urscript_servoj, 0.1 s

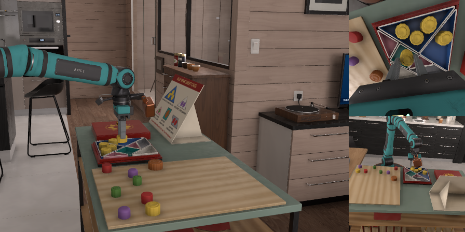R joints -36 9 94 0 78 24, 616 398 100, 0 -1 -100, -20 98 -1, 35. Camera 666 -1063 512, 10 97 -23, 99 -10 1
servoj([-0.6235, 0.1536, 1.6343, -0.0049, 1.3554, 0.4202])
rq_move(173)

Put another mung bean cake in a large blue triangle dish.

servoj([-0.7033, 0.2265, 1.5499, 0.0024, 1.3636, 0.4989])
rq_move(177)
